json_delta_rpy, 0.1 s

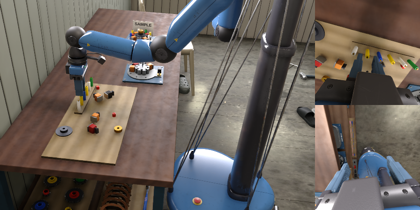R 178 -493 108, 0 0 -100, -94 -33 0, 94. L 609 233 85, 0 1 -100, 19 -98 -1, 26. Base. Camera 111 1288 783, 14 -82 -55, -98 -21 5

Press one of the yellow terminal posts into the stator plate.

{"left": {"position": {"x": -0.4, "y": 0.1, "z": -7.1}}}
